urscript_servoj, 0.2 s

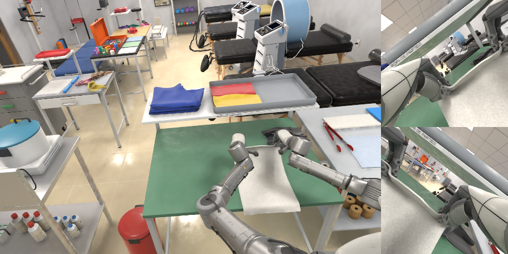R joints 55 14 -45 62 -2 -46 57, 885 -35 127, 46 6 -88, 88 11 47, 0, tips 17 41 135, 25 54 136, 9 56 137, -11 51 131. L joints 56 34 -57 69 14 -32 58, 895 159 130, 46 -10 -88, -86 20 -47, 0, tips 17 -43 134, 26 -54 136, 2 -52 135, -11 -50 130. Torso joints 681. Base. Camera -148 423 1028, 82 0 -57, -7 -99 -10
servoj([0.9530, 0.2495, -0.7794, 1.0884, -0.0326, -0.7969, 0.9936]) # right
rq_move(255) # right
set_thumb([0.017, 0.041, 0.135]) # right
set_index([0.025, 0.054, 0.136]) # right
set_middle([0.009, 0.056, 0.137]) # right
set_ring([-0.011, 0.051, 0.131]) # right
servoj([0.9782, 0.5976, -0.9968, 1.1970, 0.2487, -0.5648, 1.0166]) # left
rq_move(255) # left
set_thumb([0.017, -0.043, 0.134]) # left
set_index([0.026, -0.054, 0.136]) # left
set_middle([0.002, -0.052, 0.135]) # left
set_ring([-0.011, -0.050, 0.130]) # left
set_torso([0.681])
set_base([0.000, 0.000, 0.0000])

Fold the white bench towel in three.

servoj([0.9607, 0.2439, -0.7788, 1.0671, -0.0322, -0.7843, 0.9937]) # right
set_thumb([0.022, 0.080, 0.115]) # right
set_index([0.019, 0.032, 0.124]) # right
set_middle([0.005, 0.041, 0.129]) # right
servoj([0.9837, 0.5920, -0.9981, 1.1775, 0.2540, -0.5528, 1.0103]) # left
set_thumb([0.022, -0.077, 0.116]) # left
set_index([0.018, -0.031, 0.125]) # left
set_middle([0.005, -0.043, 0.130]) # left
set_ring([-0.011, -0.051, 0.131]) # left
